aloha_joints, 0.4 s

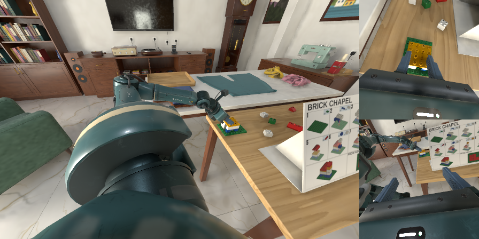R joints 21 37 12 113 -63 89 -44, 393 -206 978, 10 98 -19, 99 -10 3, 110. L joints 99 97 -113 114 -111 29 17, 473 446 828, 76 -11 -64, -16 -99 -2, 39. Torso joints 258. Base. Head 69 37. Camera 57 79 1201, 29 74 -60, 93 -36 0
[1.736, 1.696, -1.970, 1.983, -1.939, 0.510, 0.305, 0.36, 0.363, 0.647, 0.210, 1.969, -1.105, 1.558, -0.776, 1.00, 0.258, 0.000, 0.000, 0.000, 1.200, 0.650]

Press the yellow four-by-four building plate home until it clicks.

[1.715, 1.668, -1.984, 1.935, -1.837, 0.505, 0.247, 0.36, 0.376, 0.648, 0.199, 1.966, -1.109, 1.555, -0.769, 1.00, 0.257, 0.000, 0.000, 0.000, 1.200, 0.650]
